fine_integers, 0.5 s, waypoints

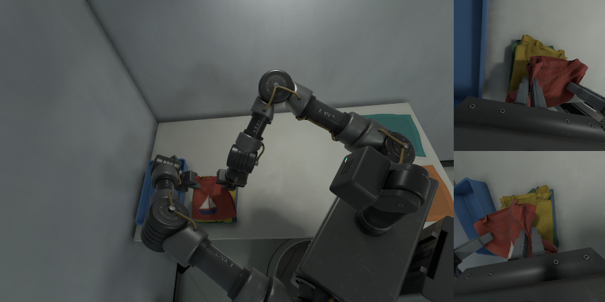R 516 5 148, 39 9 -92, -76 -54 -37, 10. L 619 78 149, -18 -31 -94, -77 -55 33, 6. Base. Camera 138 282 1074, 42 -37 -83, -79 -59 -14
51640,470,14813,-25017,13425,-4428,996,61913,7768,14886,24861,-12433,-306,643,0,0,0

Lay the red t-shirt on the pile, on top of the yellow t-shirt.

53002,-1410,11129,-24970,13177,-3806,761,63251,5945,11163,25110,-12710,-845,579,0,0,5
